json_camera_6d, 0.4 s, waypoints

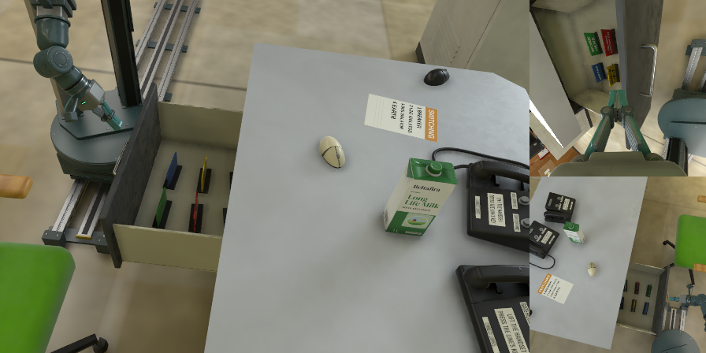R -419 -148 1261, 48 60 64, -87 23 44, 0. Base. Camera 1211, 10 -65 -76
{"arm": {"position": [-0.419, -0.148, 1.261], "rotation": [-0.116, 0.763, -0.636, -0.869, 0.232, 0.437], "gripper": 0.000}, "base": [0.000, 0.000, 0.000]}

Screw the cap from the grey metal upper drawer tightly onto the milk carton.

{"arm": {"position": [-0.437, -0.122, 1.307], "rotation": [-0.074, 0.755, -0.652, -0.868, 0.274, 0.415], "gripper": 0.000}, "base": [0.000, 0.000, 0.000]}
